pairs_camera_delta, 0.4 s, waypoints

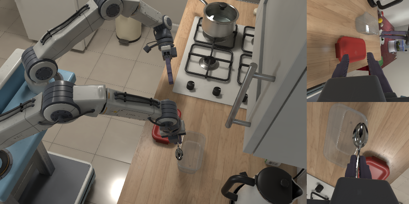R 87 141 1097, 21 44 87, -98 15 15, 5. L 72 -89 1251, 14 98 -13, -10 -12 -99, 36. Camera 1056, 4 -61 -79

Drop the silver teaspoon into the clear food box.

R: position x=+60 y=+11 z=-6 rotation rx=+8.6 ry=+18.8 rz=+11.6 grip=-5 | L: position x=+0 y=+0 z=+0
